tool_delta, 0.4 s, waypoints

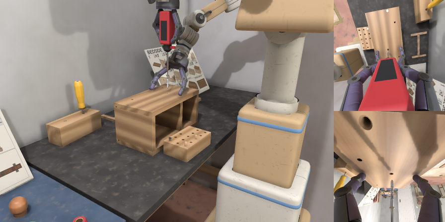R -2 266 928, -36 76 -54, 83 0 -56, 110, tips 0 -63 146, 0 63 147. L -1 85 926, -3 100 0, -75 -2 67, 34, tips 0 23 144, 0 -28 145. Base. Camera 430, 0 36 93, 100 0 0

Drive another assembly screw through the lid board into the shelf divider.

R511501509501501501499t500500500i500500500 L499500499500500500485t500457472i500561454 B500500500
